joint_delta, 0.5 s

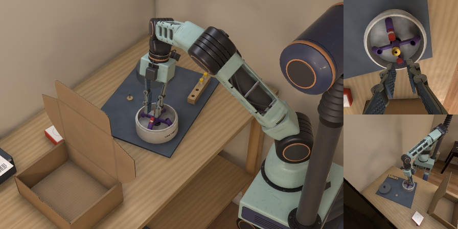R joints -30 37 -55 102 47 70 42, 503 -17 124, -1 25 -97, -100 -9 -1, 24. Torso joints 293. Base. Camera -252 1063 1418, 38 -60 -71, -85 -53 -1

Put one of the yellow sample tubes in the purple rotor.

R636539511421455561312500
